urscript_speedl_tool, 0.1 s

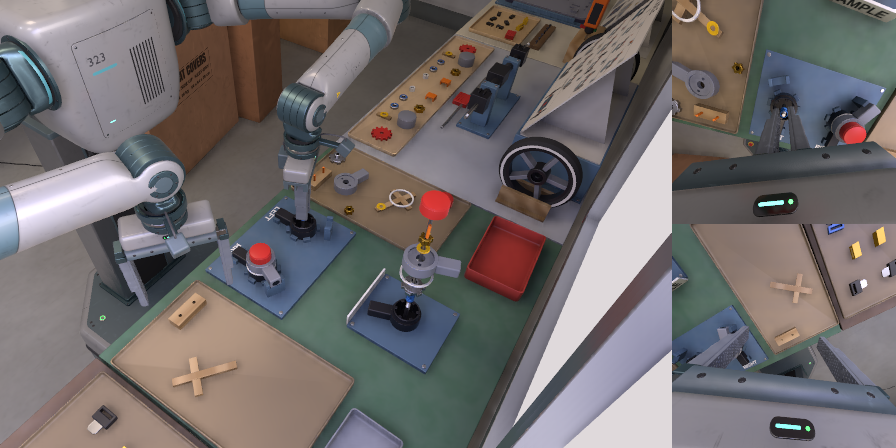R -221 694 483, 0 100 0, -94 0 -33, 128. L -39 766 735, 0 100 1, -16 1 -99, 15. Base. Camera 1642, 3 74 67, 100 -4 0

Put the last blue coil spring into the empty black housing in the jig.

speedl(in_tool([0.000, 0.000, 0.000, 0.00, 0.00, 0.00]), a=5) # right
rq_move(0) # right
speedl(in_tool([-0.004, 0.001, 0.033, 0.00, 0.00, 0.00]), a=5) # left
rq_move(233) # left
set_base([0.000, 0.000, 0.00])
